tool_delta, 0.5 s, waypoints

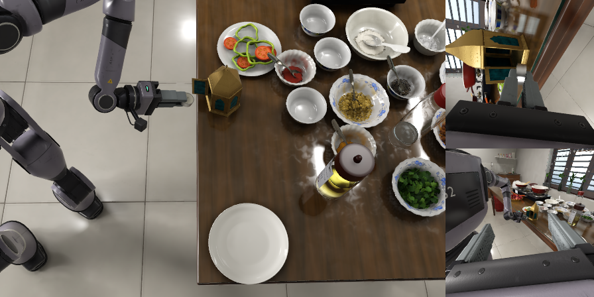R -416 688 21, 48 7 88, 86 -24 -45, 94. L -55 1015 547, 90 38 22, -37 93 -9, 14. Camera 1825, 6 93 37, 100 -6 0

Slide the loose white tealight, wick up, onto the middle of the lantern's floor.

R500500500 L505488555500500500486
